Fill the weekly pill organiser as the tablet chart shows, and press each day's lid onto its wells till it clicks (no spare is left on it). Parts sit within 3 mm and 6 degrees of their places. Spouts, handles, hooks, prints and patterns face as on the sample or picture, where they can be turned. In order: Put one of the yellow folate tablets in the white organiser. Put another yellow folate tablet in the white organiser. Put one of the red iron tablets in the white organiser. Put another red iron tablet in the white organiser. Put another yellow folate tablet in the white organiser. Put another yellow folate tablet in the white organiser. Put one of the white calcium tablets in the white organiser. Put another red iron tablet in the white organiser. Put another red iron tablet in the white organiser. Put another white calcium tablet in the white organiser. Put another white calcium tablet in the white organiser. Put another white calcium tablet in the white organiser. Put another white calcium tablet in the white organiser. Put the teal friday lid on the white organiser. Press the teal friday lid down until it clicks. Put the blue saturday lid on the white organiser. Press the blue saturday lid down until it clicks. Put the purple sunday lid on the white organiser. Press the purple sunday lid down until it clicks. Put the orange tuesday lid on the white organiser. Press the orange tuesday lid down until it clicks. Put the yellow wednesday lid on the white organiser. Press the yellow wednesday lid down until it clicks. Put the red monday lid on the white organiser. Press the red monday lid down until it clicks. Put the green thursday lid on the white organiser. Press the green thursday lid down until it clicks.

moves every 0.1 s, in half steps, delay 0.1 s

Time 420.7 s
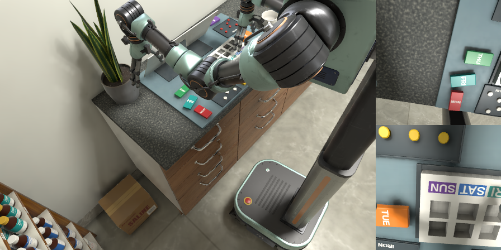C555 R538706512500600500439500421126t500425646i512574647m488574647e601659464 L437672437500600500560500580126t500575645i512426647m488426647e495639388

R501498497 L501498497
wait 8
R504498498t500501500i500499500m500499500
R509498495500496500500t500509500i500491500m500491500
R521498489500488500500t500512500i500488500m500488500 L503504496
R550500475498472501500t500511500i500489500m500489500 L504518494
R579504462496456502500t500508499i500490499m500490499 L505538484
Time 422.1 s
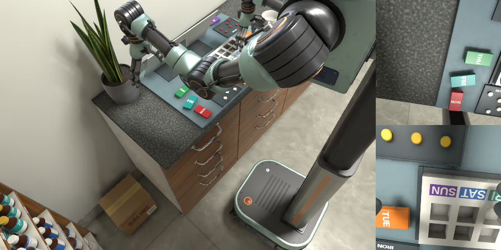C555 R540707511500600500442500418115t500433646i512565647m488565647e603659464 L437672437500600500560500580126t500575645i512426647m488426647e495639388

R599520452495444503500t500506500i500489500m500489500 L510560459
R599536452495442503500t500506500i500489500m500489500 L514578430
R577546461495456503500t500506500i500488500m500488500 L515584407
R550548475496472502500t500507500i500489496m500489496 L515580398
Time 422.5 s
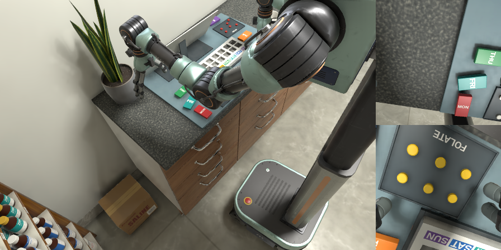C555 R558711502499600497475497403093t500442646i512552647m488552647e625657462 L439684429500600500560500580126t500575645i512426647m488426647e499646381

R522534486498486501500t500508500i500489491m500489491 L511560416
R506516495t500508500i500487485m500487485 L506534445
Rt500509497i500489488m500489488 L503512476
Rt500509493i500489493m500489493
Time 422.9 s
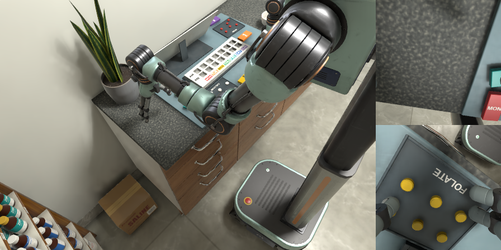C555 R564718499499600495488495401068t500451646i512536638m488536638e632655460 L441697413500600500560500580126t500575645i512426647m488426647e503655366

Rt500509489i500490497m500490497
Rt500512487i500490499m500490499 L504498498
Rt500511490i500492499m500492499
Rt500508495i500495500m500495500
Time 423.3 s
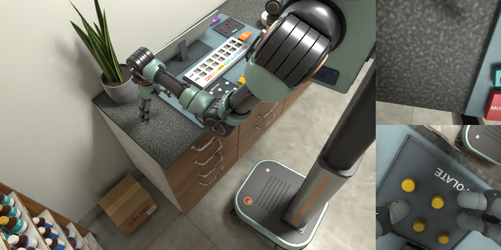C555 R564718499499600495488495401042t500464635i512524631m488524631e632655460 L442697412500600500560500580126t500575645i512426647m488426647e504655365

R500496496t500506498i500495500m500495500 L500498496
R502496495t500505500
Rt500508500
L503498496
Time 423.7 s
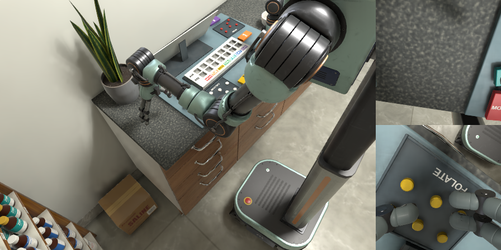C555 R564718499499600495488495401026t500474629i512517631m488517631e632655460 L442697412500600500560500580126t500575645i512426647m488426647e504655365

Rt500505500
Rt500504500
R500500500t500501499i500498499m500498499
R500504500t500502500i500499500m500499500
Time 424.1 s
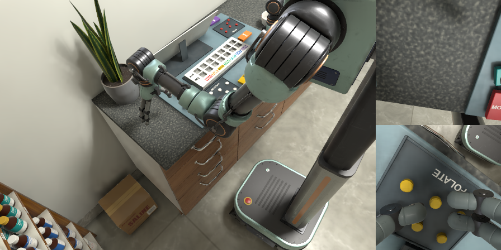C555 R565718499499600495488495401018t500481630i512516631m488516631e633655459 L442697412500600500560500580126t500575645i512426647m488426647e504655365

R500510500t500502499i500498500m500498500
R500520500t500502500i500501500m500501500
R500526500t500501500i500501500m500501500
R500528500
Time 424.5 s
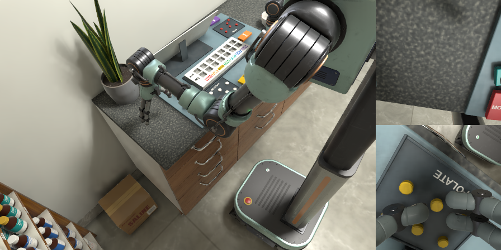C555 R564720499499600495488495401015t500483629i512515630m488515630e632656459 L442697412500600500560500580126t500575645i512426647m488426647e504655365

R500520500
R500510500
R501504497
R501504497499500498500
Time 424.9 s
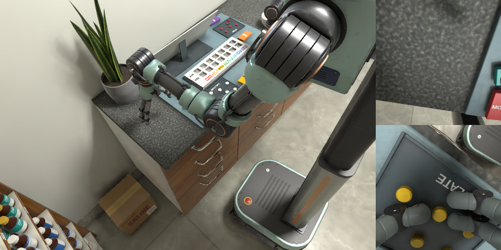C555 R564724500499600495488495401015t500484628i512516630m488516630e630657458 L442697411500600500560500580126t500575645i512426647m488426647e504655365

Rt500498502
hold
Rt500498503i500500501
R503500496m500500501
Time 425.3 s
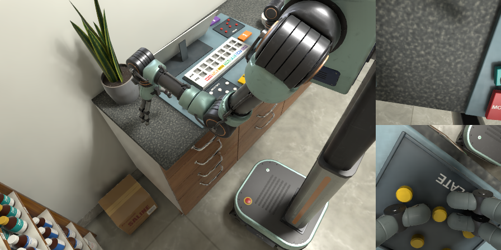C555 R564724500500600495488495401015t500484628i512516630m488516630e629657458 L442697411500600500560500580126t500575645i512426647m488426647e504655365

R503496496t500497504
R501494497
hold
Rt500505500i500494499m500494499
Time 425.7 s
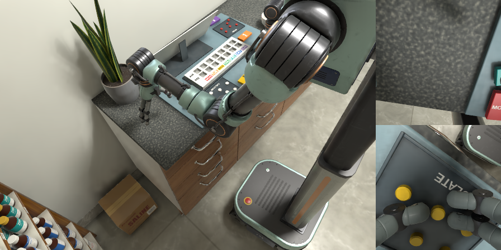C555 R564724499500600495488495401016t500483631i512516631m488516631e630657458 L442697412500600500560500580126t500575645i512426647m488426647e504655365

Rt500501498i500499499m500499499
Rt500503498i500498499m500498499
Rt500503498i500498499m500499499
hold
Rt500499500i500500501m500500501
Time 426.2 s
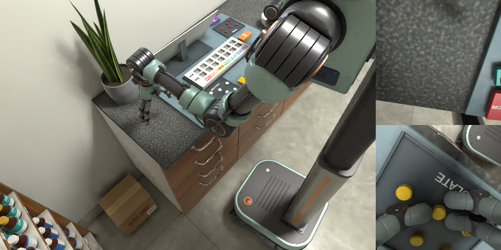C555 R564724499500600495488495401010t500486629i512513630m488513630e630657458 L442697412500600500560500580126t500575645i512426647m488426647e504655365

Rt500501500i500499500m500499500
Rm500498500
hold
Ri500498499m500498499
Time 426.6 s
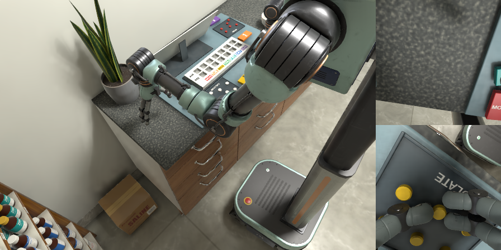C555 R564724499500600495488495401008t500487629i512512630m488513630e630657458 L442697412500600500560500580126t500575645i512426647m488426647e504655365

R501496497t500502499
R501490497m500497499
R501476497
R500458500
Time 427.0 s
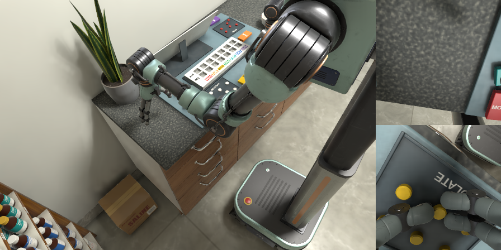C555 R564723499500600495488495401007t500487629i512510629m488512630e630657458 L442697412500600500560500580126t500575645i512426647m488426647e504655365

R488454506
R464462518
R436476533
R408490549
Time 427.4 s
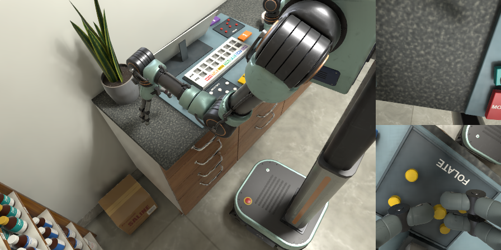C555 R561715501500600495488495401007t500487629i512510629m488512631e628657461 L442697412500600500560500580126t500575645i512426647m488426647e504655365

R391496555
R391498555
R413498545
R443496529
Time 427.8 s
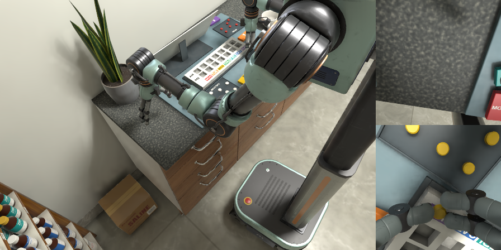C555 R538714513500600494488494401007t500487629i512510629m488512631e598658467 L442697412500600500560500580126t500575645i512426647m488426647e504655365

R475498513
R493502504
R500506500
R502508499
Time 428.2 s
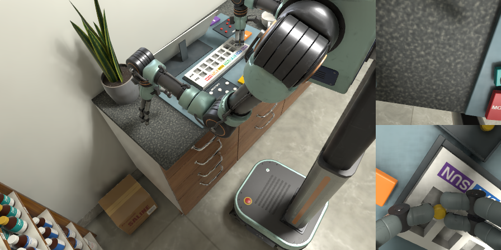C555 R532715516500600494488494401007t500487629i512510629m488512631e594657468 L442697412500600500560500580126t500575645i512426647m488426647e504655364

hold
hold
hold
hold
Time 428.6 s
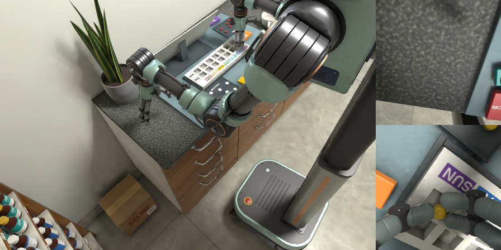C555 R532716517500600495488495401007t500487629i512510629m488512631e593657468 L442697412500600500560500580126t500575645i512426647m488426647e504655365

hold
hold
hold
R502500499
hold
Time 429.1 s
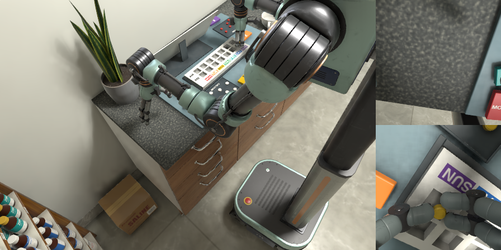C555 R532716516500600495488495401007t500487629i512510629m488512631e594657468 L442697412500600500560500580126t500575645i512426647m488426647e504655365

R502498499
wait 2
R500502500
R498506501
R499510498
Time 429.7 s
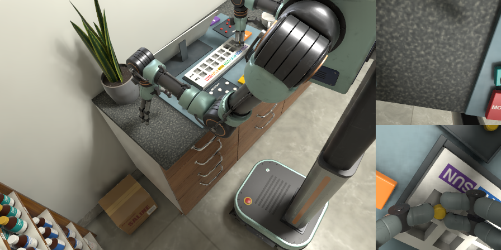C555 R532716517500600495488495401007t500487629i512510629m488512631e593657468 L442697412500600500560500580126t500575645i512426647m488426647e504655365

R501514497
hold
R502502499
R502498499
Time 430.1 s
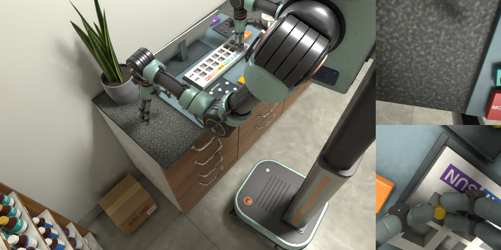C555 R532719517500600494488495401007t500487629i512510629m488512631e593657468 L442697412500600500560500580126t500575645i512426647m488426647e504655365

Rt500501500
R502498499500498500500m500499500
Rt500499500i500501500m500501500
R502498499500498500500t500498500i500502500m500503500
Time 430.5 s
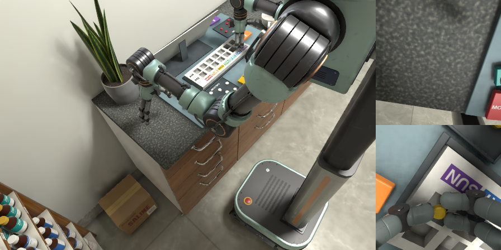C555 R532719517500600495489495401007t500487629i512510629m488512631e593657468 L442697412500600500560500580126t500575645i512426647m488426647e504655365

Rt500499500i500501500m500501500
R501494497t500497500i500505501m500503500
R503488496t500497500
R508478494501498502500
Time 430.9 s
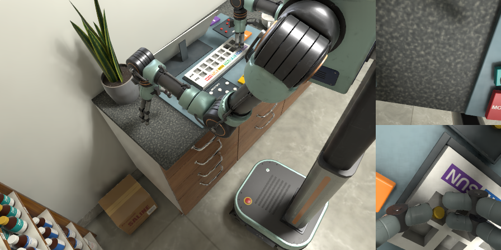C555 R532718517500600494489495401012t500485629i512513630m488515631e593657468 L442697412500600500560500580126t500575645i512426647m488426647e504655365

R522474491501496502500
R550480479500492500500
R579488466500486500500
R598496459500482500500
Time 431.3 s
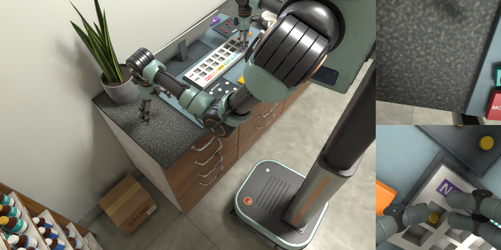C555 R539714514500600495493495400015t500483629i512515630m488516631e599658467 L442697412500600500560500580126t500575645i512426647m488426647e504655365

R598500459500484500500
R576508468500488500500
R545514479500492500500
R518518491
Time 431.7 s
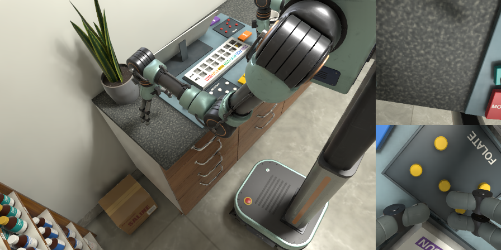C555 R556715507500600495504495400015t500483629i512515630m488516631e620658464 L442697411500600500560500580126t500575645i512426647m488426647e504655365

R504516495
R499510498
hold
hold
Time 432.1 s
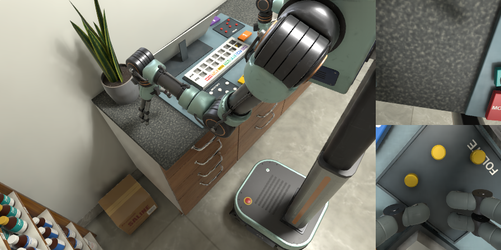C555 R557718507500600495505495400015t500483629i512515630m488516631e622658463 L442697412500600500560500580126t500575645i512426647m488426647e504655365

hold
R503492496500506500500
R506488495500514500500
R512482489500536500500
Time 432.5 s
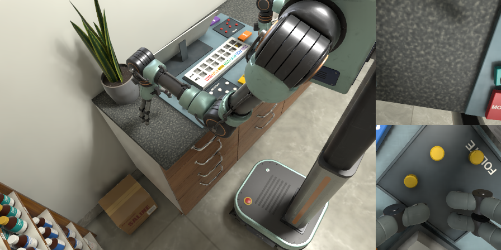C555 R557718506500600495502495400015t500483629i512515630m488516631e622658463 L442697412500600500560500580126t500575645i512426647m488426647e504655365

R519476484500558500500
R525482478500578500500
R529490474500590500500
R531500473500596500500
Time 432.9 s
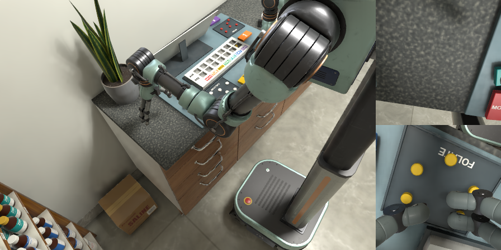C555 R561714503498600496459495409015t500483629i512515630m488516631e629656463 L442697412500600500560500580126t500575645i512426647m488426647e504655365

R529504474500594500500
R524514477498582501500
R518518482498564501500
R512516489498538501500
